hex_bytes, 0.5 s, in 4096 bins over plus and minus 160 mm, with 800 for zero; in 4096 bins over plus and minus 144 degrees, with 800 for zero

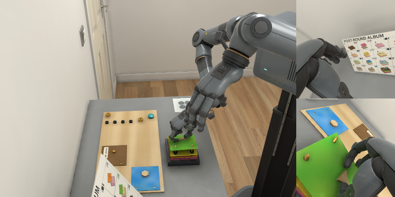R 117 937 1016, 1 100 -1, -95 1 -31, 16, tips 17 23 108, 26 67 109, 6 44 65, -13 42 57. L 139 491 635, 0 100 0, 79 0 61, 96, tips 17 13 122, 29 -106 123, 6 -107 125, -18 -107 121. Base. Camera 1858, -2 58 82, 100 3 0

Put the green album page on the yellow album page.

800800800800800800D447FF81E7F880080080080080984E8057F684A800800800800800800000800800800800800800800800800800800800800800800
